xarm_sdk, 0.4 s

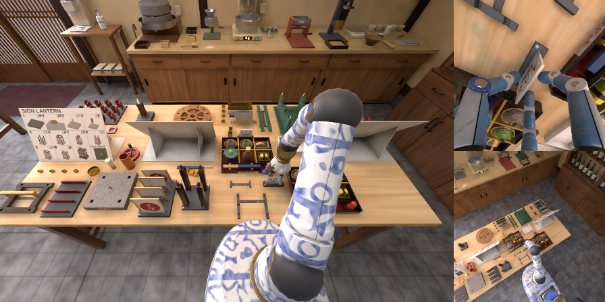R 464 -105 70, 0 -1 -100, 100 -3 0, 31, tips 0 -24 146, 20 12 146, -20 12 147. Base. Camera 17 149 826, 63 -2 -77, -3 -100 0
arm.set_servo_cartesian([463.8, -104.6, 70.0, -179.8, 0.5, 88.0])
arm.set_gripper_position(184)
arm.move_thumb(0.0, -23.7, 146.4)
arm.move_index(19.8, 12.0, 146.3)
arm.move_middle(-20.3, 11.6, 146.7)
base.move(0.0, 0.0, 0.0)

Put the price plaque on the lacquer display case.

arm.set_servo_cartesian([463.7, -104.5, 70.3, -179.9, 0.5, 88.0])
arm.set_gripper_position(114)
arm.move_thumb(0.0, -17.6, 146.4)
arm.move_index(15.8, 9.0, 146.3)
arm.move_middle(-14.0, 8.1, 146.8)
base.move(0.2, 0.1, 0.0)
